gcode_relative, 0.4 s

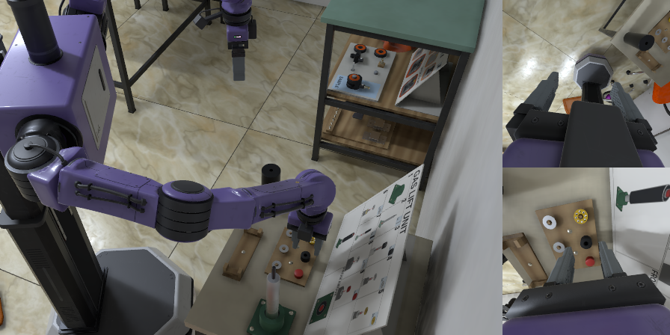R 596 -202 66, 0 0 -100, 90 -43 0, 44. L 449 163 351, 0 0 -100, 0 -100 0, 94. Base. Camera 429 -909 1106, 3 68 -73, 100 -6 -1

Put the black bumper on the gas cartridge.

T1 G91 G1 X-0.4 Y0.5 Z-22.1
